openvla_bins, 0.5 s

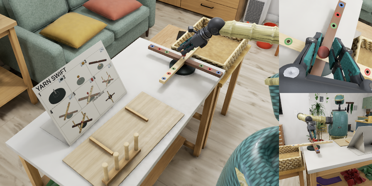R 241 -241 1604, -57 35 74, 47 -59 65, 28. Base. Camera 1051, 1 -73 -68

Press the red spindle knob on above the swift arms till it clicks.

129 127 132 128 129 129 40 128 128 128
